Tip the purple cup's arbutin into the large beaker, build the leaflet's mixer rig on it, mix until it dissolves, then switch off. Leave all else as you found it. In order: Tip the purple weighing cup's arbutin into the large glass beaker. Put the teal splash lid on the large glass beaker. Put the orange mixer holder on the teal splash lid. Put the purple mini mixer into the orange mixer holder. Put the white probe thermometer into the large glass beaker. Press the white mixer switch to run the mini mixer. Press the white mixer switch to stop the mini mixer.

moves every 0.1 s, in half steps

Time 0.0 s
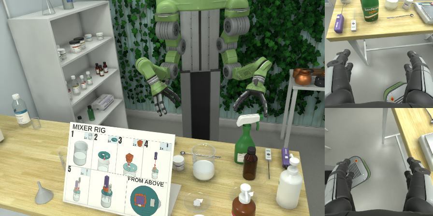C528 R497669575547584473448502415126t518426647i518574647m482574647r482426647e498648655 L596669550462567436412496547126t518574647i518426647m482426647r482574647e598657658

R500498502 L500498502t500499500i500501500m500501500r500499500
R500500498497496505500 Lt500494500i500506500m500506500r500494500
R498500492494492510500 Lt500488500i500512500m500512500r500488500
R496502484489484517500 Lt500489500i500512500m500512500r500488500
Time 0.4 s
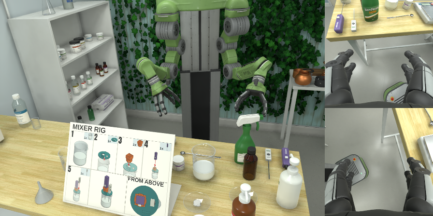C528 R496669574544586473452497413126t518426647i518574647m482574647r482426647e498648655 L596669550462567436412496547114t518565647i518435647m482435647r482565647e598657658

R495502477485478524500 Lt500491500i500511500m500511500r500489500
R492504467481470533500 Lt500494500i500511500m500511500r500489500
R491506461478464540500 Lt500495500i500511500m500511500r500489500
R492504455475462545500 Lt500495500i500511500m500511500r500489500
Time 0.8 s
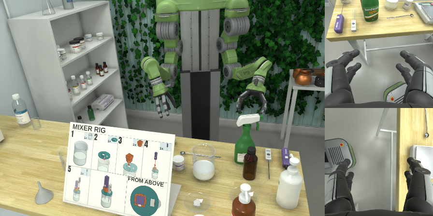C528 R494671566528591469477475406126t518426647i518574647m482574647r482426647e498648651 L596669550462567436412496547092t518556647i518449647m482449647r482551647e598657658

R493498450472460549500 Lt500493500i500511500m500511500r500489500
R494490448472458549500 Lt500492500i500511500m500511500r500489500
R495484444472458549500 Lt500491500i500512500m500512500r500488500
R497478441472458549500 Lt500491500i500510500m500510500r500490500
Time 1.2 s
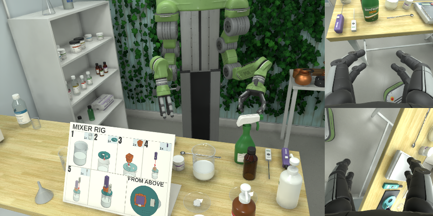C528 R492669554506590457518457412126t518426647i518574647m482574647r482426647e498649648 L596669550462567436412496547068t518546647i518462647m482462647r482538647e598657658

R501474442473460551500 Lt500491500i500505500m500505500r500495500
R503468442473460551500 Lt500492500i500503500m500503500r500497500
R507464441473460551500 Lt500500499i500502500m500502500r500498500
R509458440471462554500e508502492 Lt500490498i500517496m500517496r500483496
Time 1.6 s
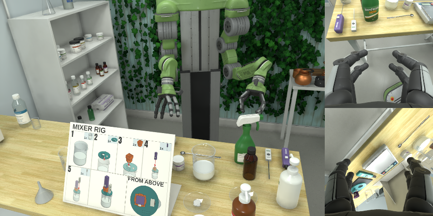C528 R492662540489579440559457432126t518426647i518574647m482574647r482426647e500650645 L596669550462567436412496547056t518539646i518467647m482467647r482533647e598657658

R511452440472464556500e509500494 Lt500497500i500501500m500501500r500499500
R515448441472466556500 Lt500496500
R518446443472466556500
R520442446472468556500 Lt500499500
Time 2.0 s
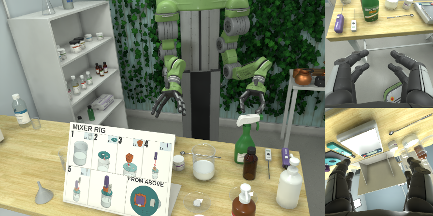C528 R495650527478559422588477458126t518426647i518574647m482574647r482426647e502650643 L596669550462567436412496547050t518534646i518468647m482468647r482532647e598656658

R521438448472470558500
R523436450473474560500
R524436453471476560500
R525438457471478560500
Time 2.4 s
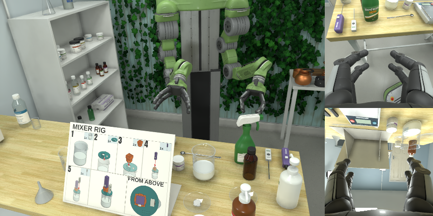C528 R500636515474531409596513477126t518426647i518574647m482574647r482426647e504652640 L596669550462567436412496547050t518533646i518467647m482467647r482533647e598656658

R526438459471478560500
R524438462469480562500
R523440466469484562500
R521446466469486562500
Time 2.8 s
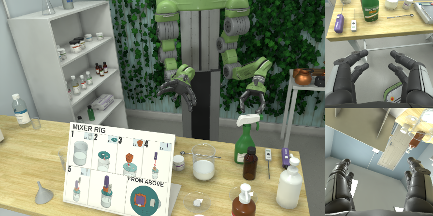C528 R506623507479501402584551482126t518426647i518574647m482574647r482426647e505653637 L596669550462567436412496547050t518533646i518467647m482467647r482533647e598656658

R517452467469486562500
R513456468469488562500
R509460467469490562500
R506466466471490562500
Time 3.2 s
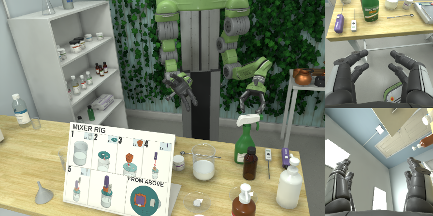C528 R509613499493473404555579474126t518426647i518574647m482574647r482426647e504654633 L596669550462567436412496547050t518533646i518467647m482467647r482533647e598656658

R503472467472490564500
R503476467474488565500
R503478467476486565500
R506480466480482564500
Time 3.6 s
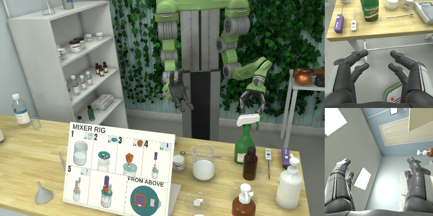C528 R511608491518459411516591461126t518426647i518574647m482574647r482426647e501651624 L596669550462567436412496547050t518533646i518467647m482467647r482533647e598656658

R510486463484482565500
R514486464488482562500
R515484466491482560500
R513470475495484559500
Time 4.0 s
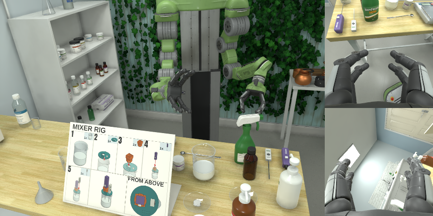C528 R514606483546467418481587454126t518426647i518574647m482574647r482426647e495641612 L596669550462567436412496547050t518533646i518467647m482467647r482533647e598656658

R509450486499488560500
R503436497502488563500
R500432502501488567500
R495432503500486570500
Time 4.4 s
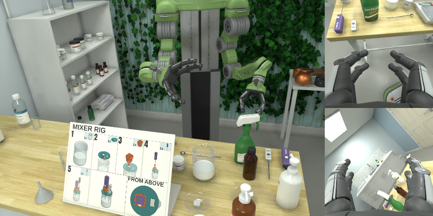C528 R515594482563493423447569451126t518426647i518574647m482574647r482426647e490626603 L596669550462567436412496547050t518533646i518467647m482467647r482533647e598656658

R495434503500484570500
R491434504502484569500
R489434505502482569500
R489432505499482568500
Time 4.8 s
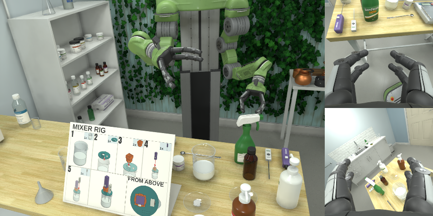C528 R513581482567527431427537443126t518426647i518574647m482574647r482426647e486604593 L596669550462567436412496547050t518533646i518467647m482467647r482533647e598656658

R487432507498482564500
R487438507501484557500
R489446507501486549500
R491458506500490537500e506424480 L500500502e502502498
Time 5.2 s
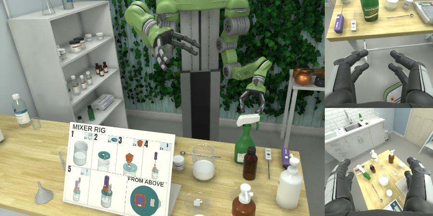C528 R510571483560552439425507434126t518426647i518574647m482574647r482426647e486580587 L596669550462567436412496547050t518533646i518467647m482467647r482533647e598656658

R493468504498494527500e504454483 Le502504498
R495480503500498516500e503476487
hold
hold
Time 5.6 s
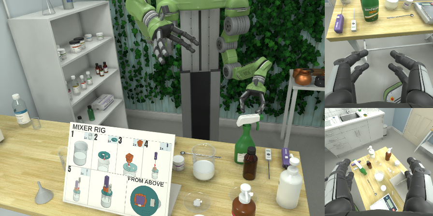C528 R509568483555558440426500433126t518426647i518574647m482574647r482426647e486574585 L596669550462567436412496547050t518533646i518467647m482467647r482533647e598656658

hold
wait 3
R501496506 L501498504
hold
hold
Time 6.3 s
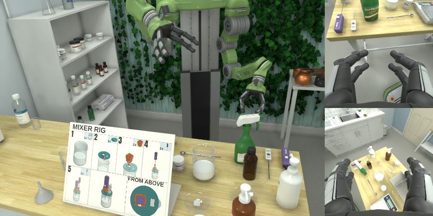C528 R509567483555557439426500433126t518426647i518574647m482574647r482426647e486574585 L596669550462567436412496547050t518533646i518467647m482467647r482533647e598656659

hold
L500498502
B503495500
B507487499
R496500501 B513477499
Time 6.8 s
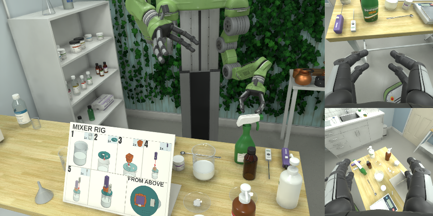C528 R508567483555558439426500433126t518426647i518574647m482574647r482426647e484574584 L595668550462567436412495547050t518533646i518467647m482467647r482533647e595656657

B517469499
B522461498
B525455498
B529449498
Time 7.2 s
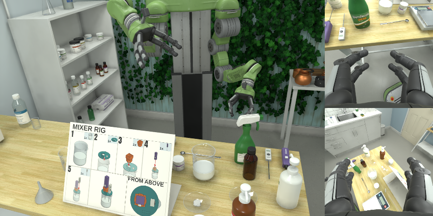C528 R490568475555558439425500433126t518426647i518574647m482574647r482426647e467574576 L577669541462567436412496548050t518533646i518467647m482467647r482533647e579656649

B531445498
B533441497
B533440497
B534439497
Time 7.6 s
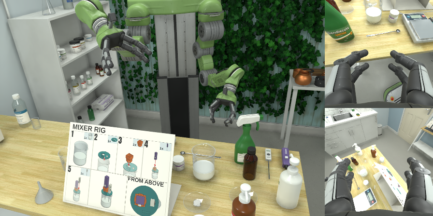C528 R464567463554558439425500434126t518426647i518574647m482574647r482426647e442574565 L551669528461567436413496548050t518533646i518467647m482467647r482533647e554656637

B534439497
B533441498
B531445498
B528450498
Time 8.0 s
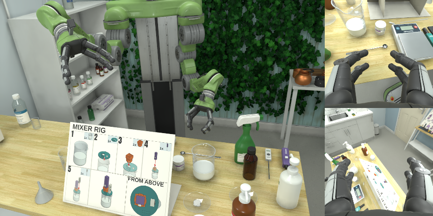C528 R435568450554557438425500434126t518426647i518574647m482574647r482426647e415574553 L524669516461567437413496549050t518533646i518467647m482467647r482533647e528656624

B524457498
B520463498
B516471498
B512479499
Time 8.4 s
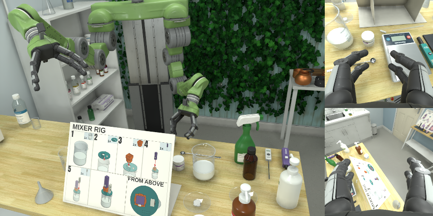C528 R417568443554557438424500435126t518426647i518574647m482574647r482426647e398574545 L506669508461567437413496549050t518533646i518467647m482467647r482533647e511656616

B507488500
hold
hold
hold
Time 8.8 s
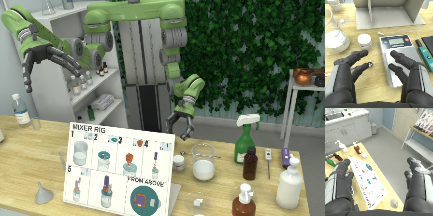C528 R415567442554557438424500435126t518426647i518574647m482574647r482426647e395574544 L503669506461567437413496549050t518533646i518467647m482467647r482533647e508656614

hold
hold
hold
hold
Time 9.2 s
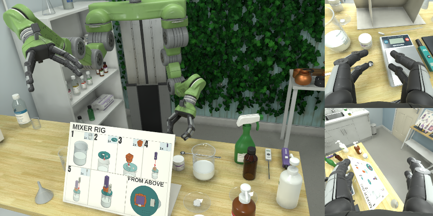C528 R415567442553557438424500435126t518426647i518574647m482574647r482426647e395574544 L504669506461567437413496550050t518533646i518467647m482467647r482533647e508656614

hold
hold
hold
R509518496
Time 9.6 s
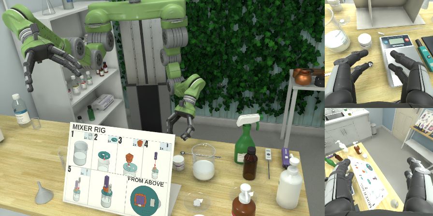C528 R415567442553557438424500435126t518426647i518574647m482574647r482426647e395574544 L503668506461567437413496550050t518533646i518467647m482467647r482533647e508656614

R515542484
R519564475
R522572470
R521564475
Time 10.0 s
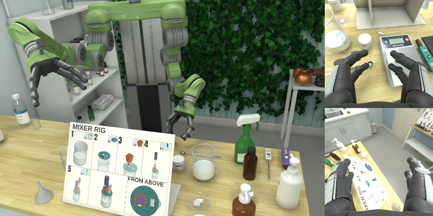C528 R419579437554558438424500435126t518426647i518574647m482574647r482426647e397581542 L503669506461567437413496549050t518533646i518467647m482467647r482533647e508656614

R517546484
R509524496
hold
hold
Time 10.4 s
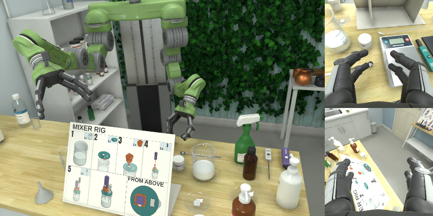C528 R421586434553557438424500435126t518426647i518574647m482574647r482426647e398585541 L504669506461567437413496550050t518533646i518467647m482467647r482533647e508656614

hold
R500498502
hold
R497490507t500505500i500495500m500495500r500505500 L492500500500504500500
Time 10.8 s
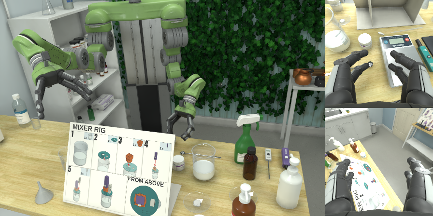C528 R421586434553557438424500435126t518426647i518574647m482574647r482426647e398585541 L503669506461567437413496549050t518533646i518467647m482467647r482533647e508656614

R488472517t500511500i500489500m500489500r500511500 L476498495500512500500
R478450528t500511500i500489500m500489500r500511500 L457498489500522502500
R471434535t500509499i500489499m500489499r500511499 L437498486500532502500
R468426540500498500500t500507500i500489500m500489500r500511500 L421500485502542502500
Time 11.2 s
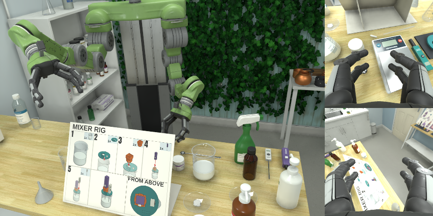C528 R417577438553557438424500435106t518439647i518561647m482561647r482439647e396580543 L495669504451567444422495562050t518533646i518467647m482467647r482533647e509656609

R466426541t500505500i500489500m500489500r500511500 L404500485503550503500
R471436535t500506500i500488500m500488500r500512500 L391500488503554503500
R478450528t500507500i500489500m500489500r500511500 L384500494503556503500
R486466520t500508500i500489500m500489500r500511500 L381500501501558504500
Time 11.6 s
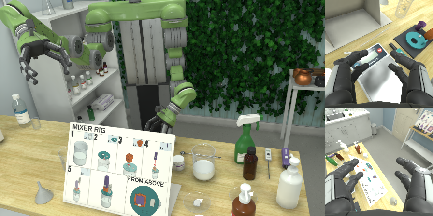C528 R411564445554557438425500434084t518447647i518547647m482547647r482453647e393571546 L472669502433567468450492586050t518533646i518467647m482467647r482533647e510654595

Rt500508500i500488500m500488500r500512500 L382498506499558504500
Rt500509500i500488500m500488500r500512500 L381498511497556507500
Rt500509500i500488500m500488500r500512500 L380498513495556507500
Rt500509500i500489500m500489500r500511500 L381498517494556508500
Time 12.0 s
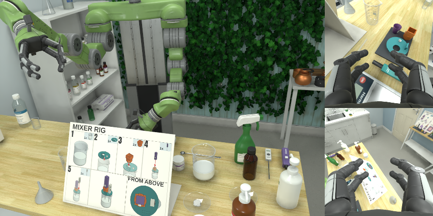C528 R410562446554557438425500434059t518458647i518533647m482533647r482467647e392570546 L446669505423564497489492599050t518533646i518467647m482467647r482533647e505650581

Rt500511500i500495500m500495500r500505500 L381496517494556510500
R501498506t500512500i500496500m500496500r500504500 L383498519494556510500
Rt500502500i500497500m500497500r500503500 L385498518494554510500
Rt500508498i500484496m500484496r500516496 L395498516496550509500
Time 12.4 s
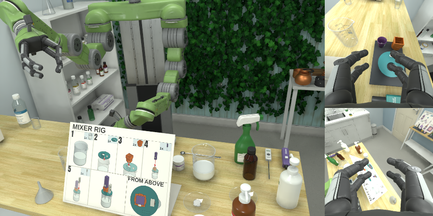C528 R410562446554557438425500434041t518470647i518526647m482526647r482474647e392570547 L421669509424560526530497595050t518533646i518467647m482467647r482533647e494643566

Rt500503500i500499500m500499500r500501500 L409498513497542507500
Rt500507499i500494498m500494498r500506498 L429498512497534505500
Rt500501501i500507502m500507502r500493502 L449498510498524502500
Ri500505501m500505501r500495501 L471496509498514502500
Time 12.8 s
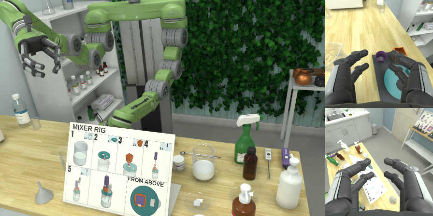C528 R410562446554557438425500434029t518475646i518520645m482520645r482480645e392570547 L405669512431558544554499584050t518533646i518467647m482467647r482533647e482633554

Le489498486
hold
L504498501
Ri500501500m500501500r500499500
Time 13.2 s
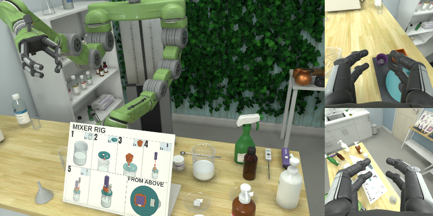C528 R410562446554557438425500434035t518474647i518525647m482525647r482475647e392570547 L404669513432557546556500583050t518533646i518467647m482467647r482533647e481633554

L500508508
L494522520
L488532529
L484534530
